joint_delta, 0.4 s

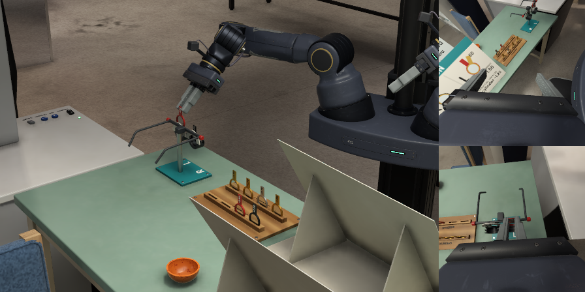R joints 92 70 107 120 64 -75 51, 462 -450 977, 66 -26 -71, -36 -93 0, 12. L joints -13 -6 -6 120 28 43 81, 398 104 1118, 39 -64 -66, -92 -24 -32, 110. Torso joints 505. Camera 1953 584 1686, -77 -48 -41, -52 85 -1

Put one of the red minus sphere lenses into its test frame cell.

R503510485507483508506488
